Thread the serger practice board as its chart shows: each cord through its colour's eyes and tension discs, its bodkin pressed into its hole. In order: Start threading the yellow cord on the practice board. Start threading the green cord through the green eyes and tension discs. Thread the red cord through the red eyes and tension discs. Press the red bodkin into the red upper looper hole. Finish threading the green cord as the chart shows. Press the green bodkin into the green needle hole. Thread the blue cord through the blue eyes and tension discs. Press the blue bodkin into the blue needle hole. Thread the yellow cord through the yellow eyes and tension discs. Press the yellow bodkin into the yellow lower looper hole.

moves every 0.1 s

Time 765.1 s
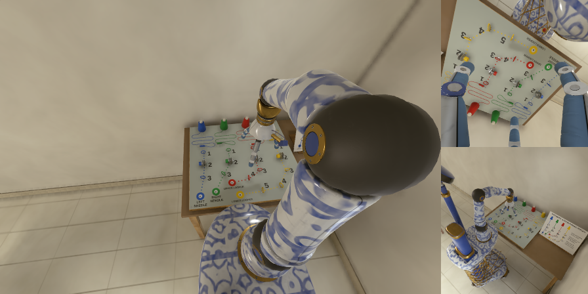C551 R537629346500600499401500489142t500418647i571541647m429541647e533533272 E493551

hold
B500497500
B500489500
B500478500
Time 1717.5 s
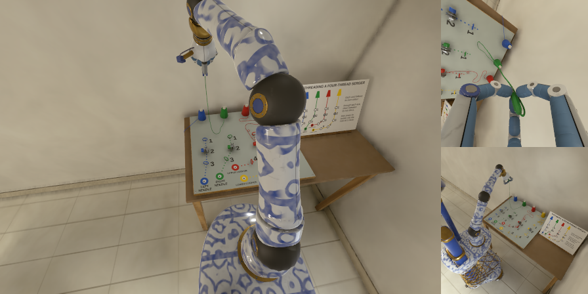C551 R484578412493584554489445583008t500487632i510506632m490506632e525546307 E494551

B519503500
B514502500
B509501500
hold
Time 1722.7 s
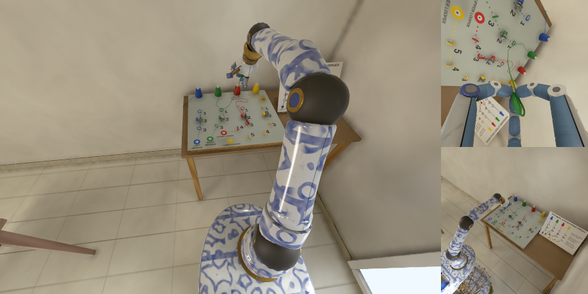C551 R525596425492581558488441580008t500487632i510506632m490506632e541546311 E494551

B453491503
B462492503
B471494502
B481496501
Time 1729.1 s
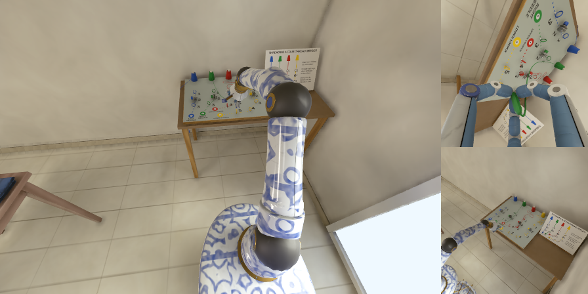C551 R521634437494581558491442581008t500487632i510506632m490506632e538558325 E494551

R498500511 B487498500
R498500512 B488499500
R497500510 B489499500
R497500510 B491499499
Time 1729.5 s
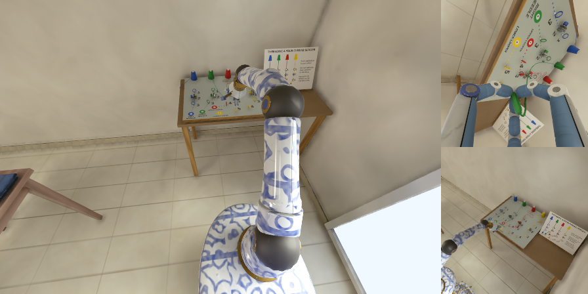C551 R520634442494581558491442581008t500487632i510506632m490506632e537563328 E494551

R499500508 B492499499
R498499507 B492499500
R498499506 B493499500
R499500505 B495499500
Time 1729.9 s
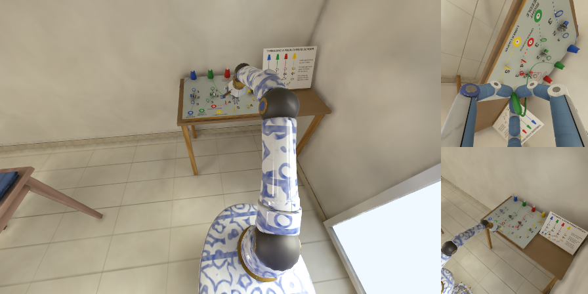C551 R520633445494581558491441581008t500487632i510506632m490506632e536566331 E494551

R499501504 B496500500
R499500503 B497500500
hold
hold
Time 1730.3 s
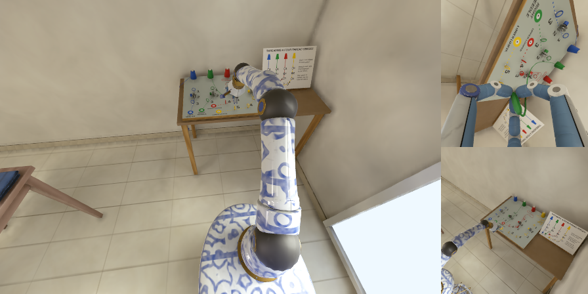C551 R519634446494581558491441581008t500487632i510506632m490506632e536567331 E494551

hold
R500499500
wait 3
R500500500
R500502500
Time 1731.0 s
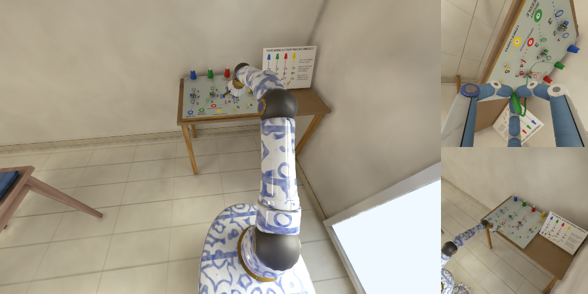C551 R519634446494581558491441580008t500487632i510506632m490506632e536567331 E494551

R500506500e500507500
R500511500e500513500
R500515500e500516500
R500518500e500518500
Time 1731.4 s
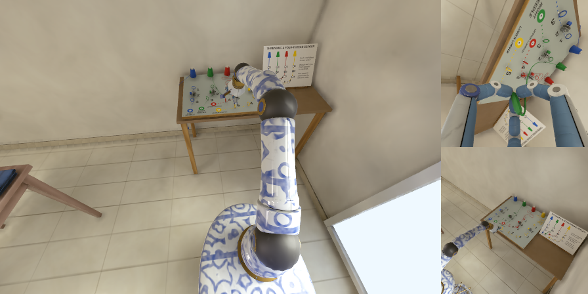C551 R519634446494581558491441580008t500487632i510506632m490506632e536567331 E494551

R500522499e500520500
R500525500e500522500
R500523500e500522501
R500522500e500521500
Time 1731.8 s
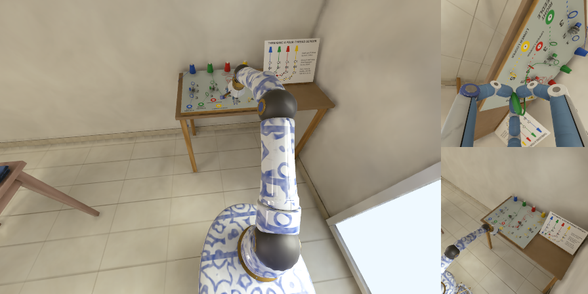C551 R519635446494581558491441580008t500487632i510506632m490506632e536567331 E494551

R500521499e500520500
R500520499e500520500
R500520500e500521500
R500521500e500521500
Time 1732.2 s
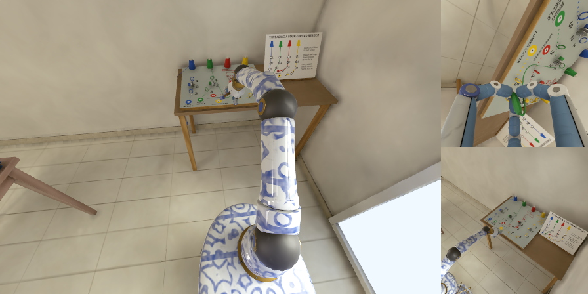C551 R519635446494581558491441580008t500487632i510506632m490506632e536567331 E494551

R500520500e500521500
R500520500e500521500
R500520500e500521500
R500521500e500521500
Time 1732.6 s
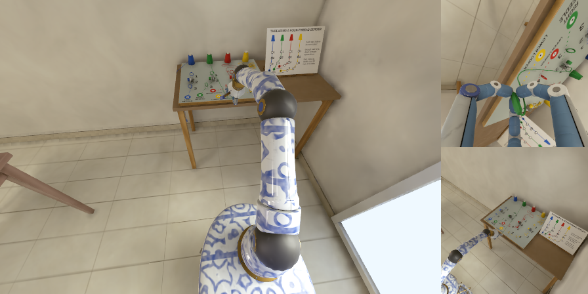C551 R519635446494581558491441580008t500487632i510506632m490506632e536567331 E494551

R500520500e500521500
R500520500e500521500
R500519500e500520500
R500519500e500519500
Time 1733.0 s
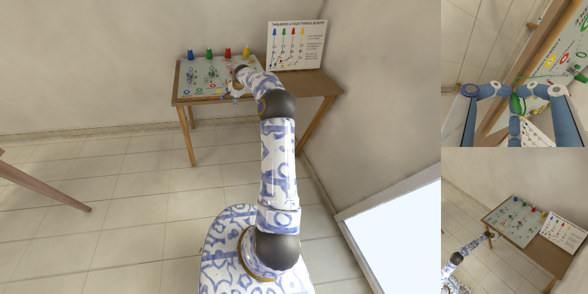C551 R519635446494581558491441580008t500487632i510506632m490506632e536567331 E494551

R500518500e500519500
R501520499e500520500
R501522499e500521500
R500521500e500521500
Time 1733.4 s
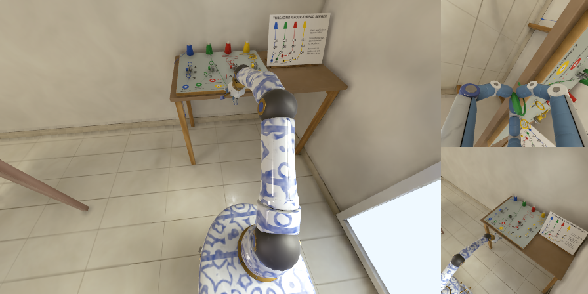C551 R520635446494581558491441580008t500487632i510506632m490506632e536567331 E494551

R500520500e500521500
R500520500e500521500
R500520500e500521500
R500520500e500521500
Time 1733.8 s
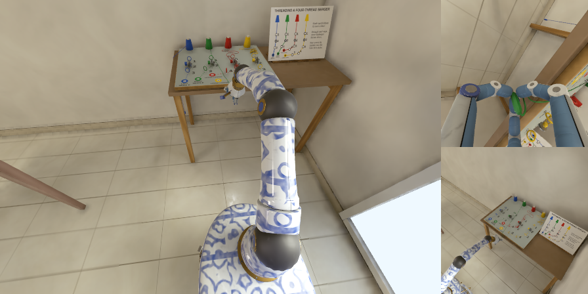C551 R519635446494581558491441580008t500487632i510506632m490506632e536567331 E494551

R500521500e500521500
R500521500e500521500
R500518500e500520500
R500514500e500519499
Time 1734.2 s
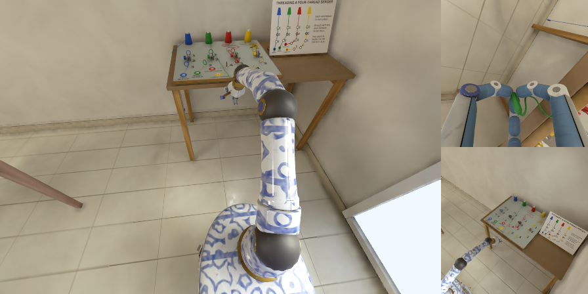C551 R519635446494581558491441580008t500487632i510506632m490506632e536567331 E494551

R500510500e500514499
R500506500e500507500
hold
hold
R500500500
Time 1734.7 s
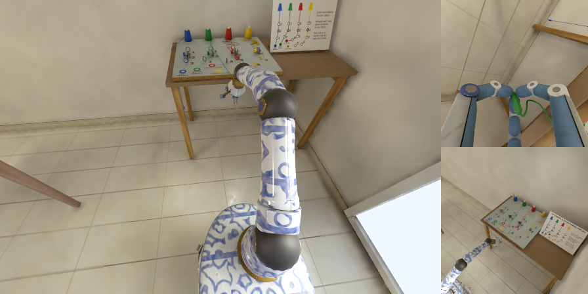C551 R519634446494581558491441580008t500487632i510506632m490506632e536567331 E494551

Re500503499
R500499500e500506499
Re500509498
Re500511498
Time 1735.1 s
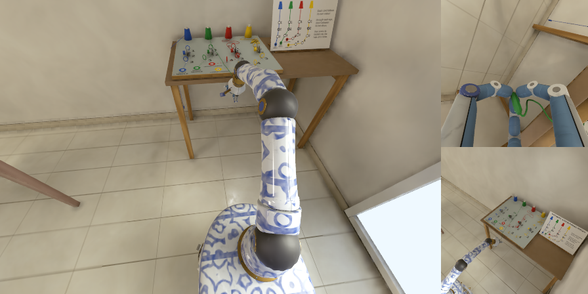C551 R519631446494581559491441580008t500487632i510506632m490506632e536566331 E494551

Re499513498
Re499515498
Re499517498
Re499518498
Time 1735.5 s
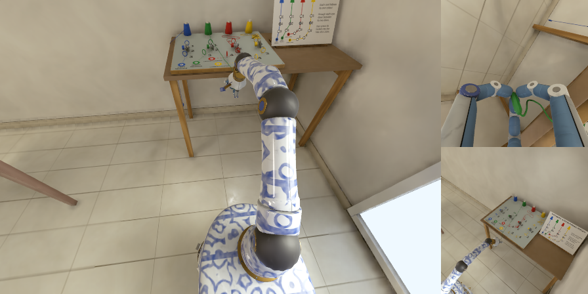C551 R519623446494581558491441580008t500487632i510506632m490506632e536565330 E494551

Re499518499
Re499518499
Re499517499
R500501499e499515500
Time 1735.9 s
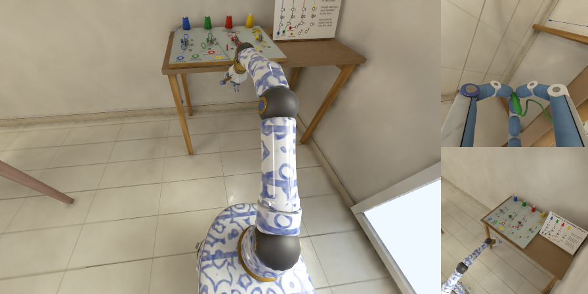C551 R519615446494581558491441580008t500487632i510506632m490506632e535565329 E494551

Re499512500
hold
hold
hold
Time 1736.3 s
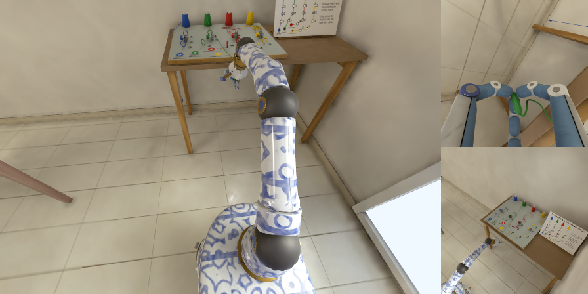C551 R519612446494581558491441580008t500487632i510506632m490506632e535565329 E494551

hold
hold
R500501500
R500506501
R500512501
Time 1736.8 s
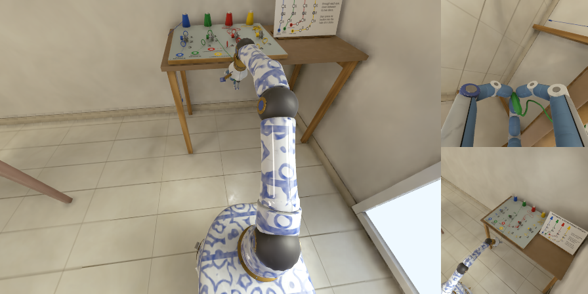C551 R519613446494581558491441580008t500487632i510506632m490506632e535565330 E494551

R499514502
R499515503
R499516505
R499515506
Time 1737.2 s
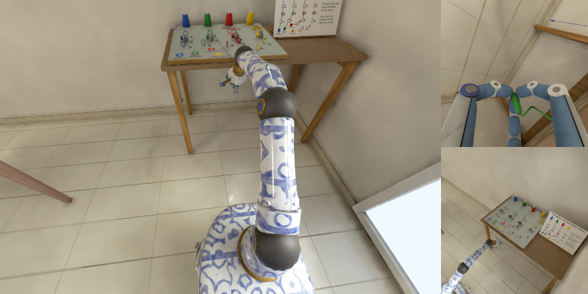C551 R519620448494581558491441581008t500487632i510506632m490506632e535567331 E494551

R498515506
R498514507
R498514507
R498511506
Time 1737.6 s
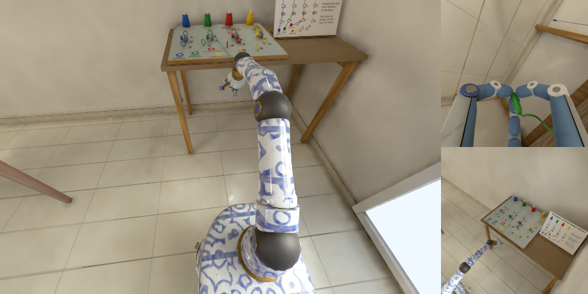C551 R518626451494581558491441581008t500487632i510506632m490506632e534571334 E494551

R499507503
hold
R500499500
hold
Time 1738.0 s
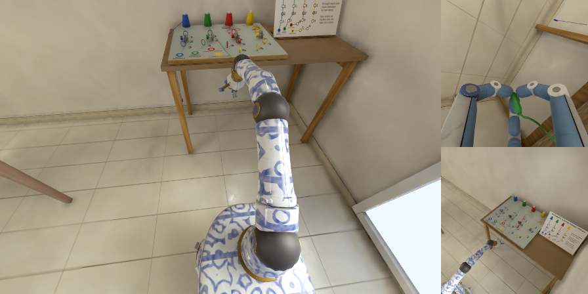C551 R518628452494581558491441580008t500487632i510506632m490506632e534572335 E494551

hold
R500500500
hold
Ri499500500
Rt500499500i501500500m499500500
Rt500498500i501501500m499501500
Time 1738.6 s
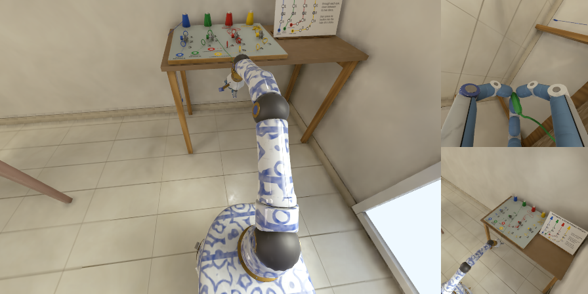C551 R518628452494581558491441580009t500486632i510506632m489506632e534573335 E494551

Rt500497500i502501500m498501500
Rt500497500i503502500m497502500
Rt500494500i506503500m494503500
Rt500493500i508504500m492504500
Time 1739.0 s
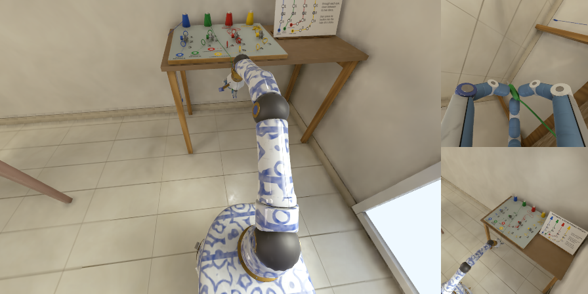C551 R518628452494581558491441580019t500481632i514508632m485508632e534573335 E494551

hold
hold
hold
hold
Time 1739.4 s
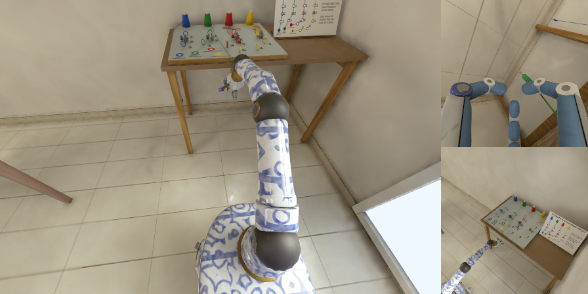C551 R518628452494581558491441580029t500477632i519511632m480511632e534573335 E494551

hold
hold
hold
hold
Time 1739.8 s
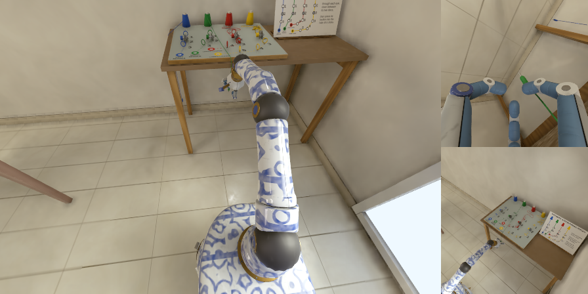C551 R518628452494581558491441580030t500477632i520511632m480511632e534573335 E494551

hold
hold
hold
hold
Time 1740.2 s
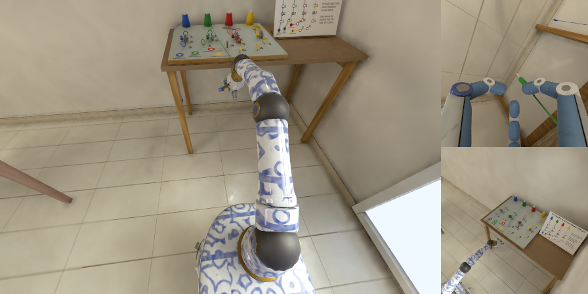C551 R518628452494581558491441580030t500477632i520511632m480511632e534573335 E494551

hold
hold
hold
R501496495500499500500
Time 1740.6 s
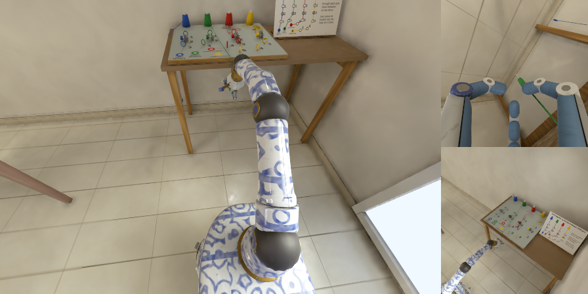C551 R518628451494581558491441580030t500477632i520511632m480511632e534572335 E494551

R501492490
R502490489
R502492489
R502492489
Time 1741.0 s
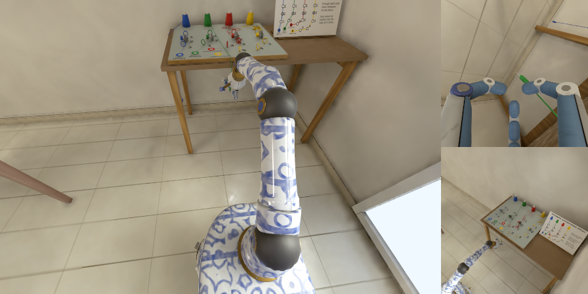C551 R519624447493581559491441580030t500477632i520511632m480511632e535566331 E494551

R502491489
R502491489
R502492489
R501495493
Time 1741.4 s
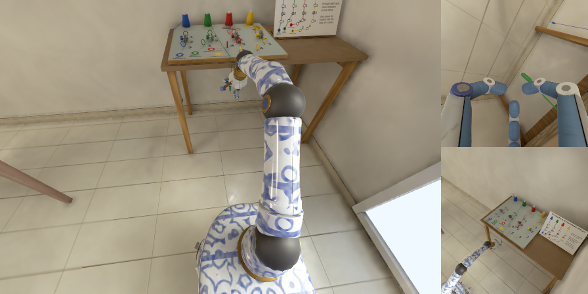C551 R519620442493581559491441580030t500477632i520511632m480511632e536561326 E494551

hold
hold
hold
hold
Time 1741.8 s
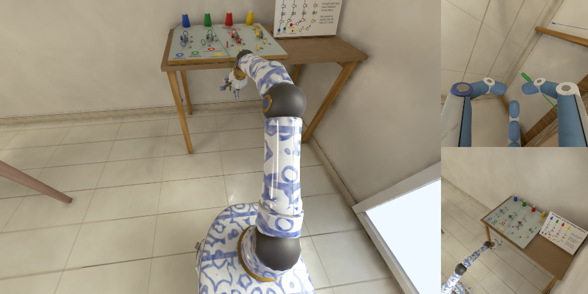C551 R519620442493581558491441580030t500477632i520511632m480511632e536560326 E494551

hold
hold
hold
hold
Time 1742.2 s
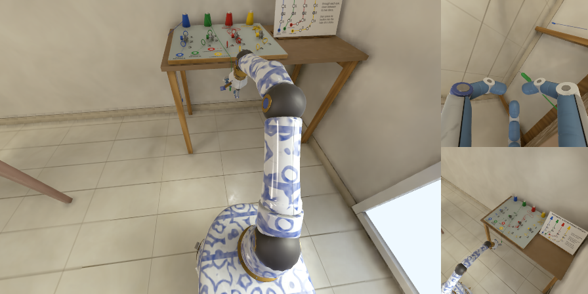C551 R519620442493581558491441580030t500477632i520511632m480511632e536560326 E494551

hold
hold
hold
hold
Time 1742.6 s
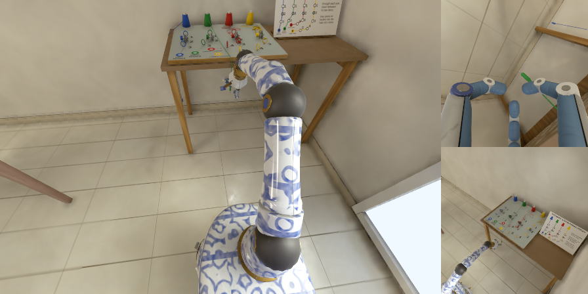C551 R519620442493581558491441580030t500477632i520511632m480511632e536560326 E494551

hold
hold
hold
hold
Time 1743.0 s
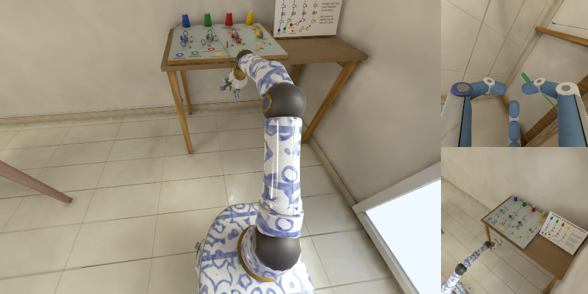C551 R519620442493581558491441580030t500477632i520511632m480511632e536560326 E494551

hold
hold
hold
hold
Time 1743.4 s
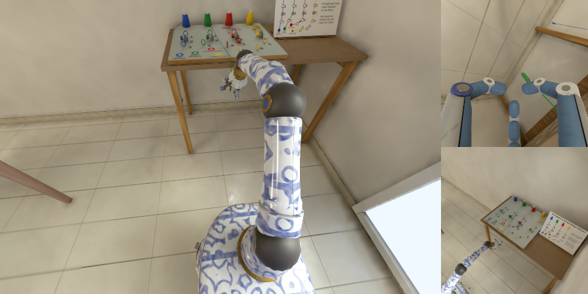C551 R519620442493581558491441580030t500477632i520511632m480511632e536560326 E494551

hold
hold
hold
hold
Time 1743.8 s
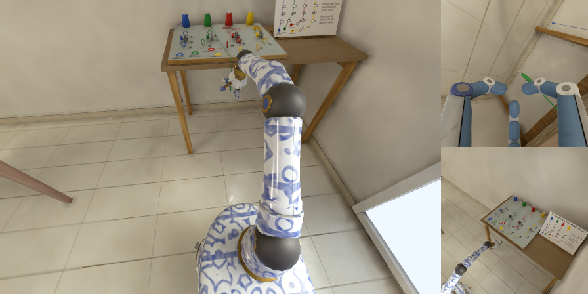C551 R519620442493581558491441580030t500477632i520511632m480511632e536560326 E494551

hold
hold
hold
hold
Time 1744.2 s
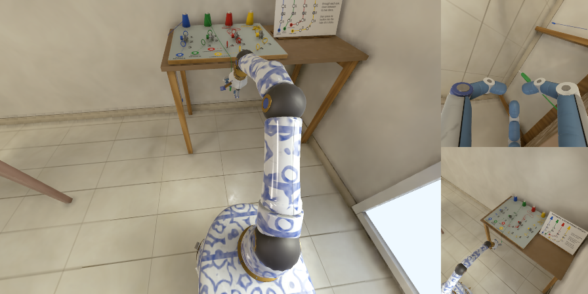C551 R519620442493581558491441580030t500477632i520511632m480511632e536560326 E494551

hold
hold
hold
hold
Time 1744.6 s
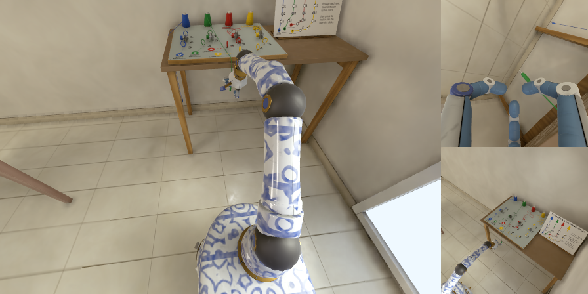C551 R519620442493581558491441580030t500477632i520511632m480511632e536560326 E494551

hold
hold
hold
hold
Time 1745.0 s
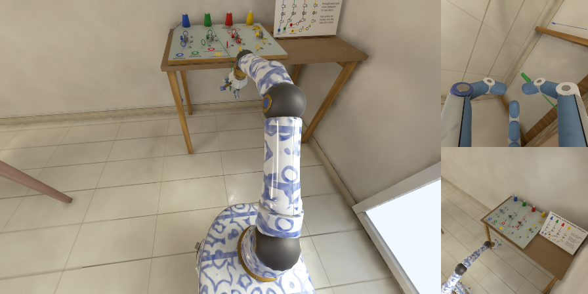C551 R519620442493581558491441580030t500477632i520511632m480511632e536560326 E494551

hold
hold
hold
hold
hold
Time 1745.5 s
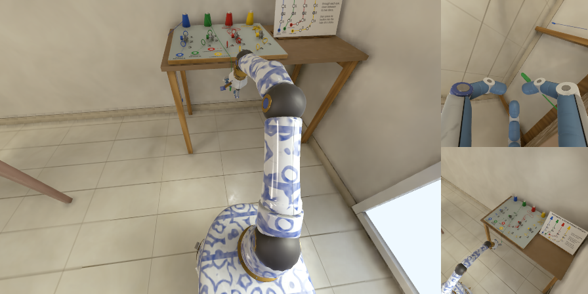C551 R519620442493581558491441580030t500477632i520511632m480511632e536560326 E494551

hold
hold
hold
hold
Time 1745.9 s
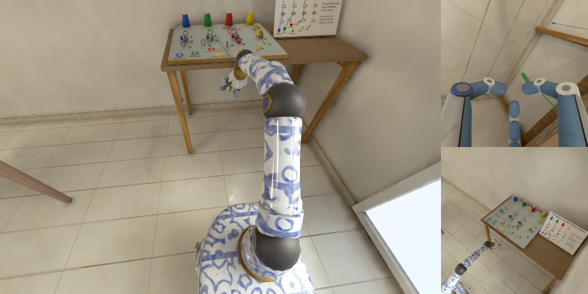C551 R519620442493581558491441580030t500477632i520511632m480511632e536560326 E494551

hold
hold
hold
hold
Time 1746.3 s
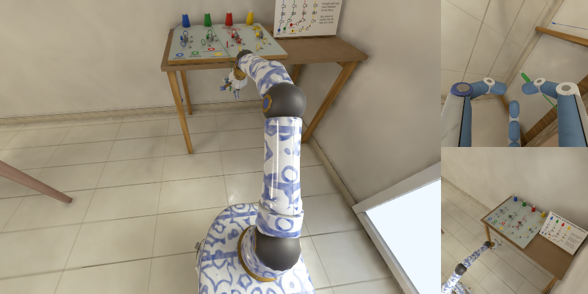C551 R519620442493581558491441580030t500477632i520511632m480511632e536560326 E494551

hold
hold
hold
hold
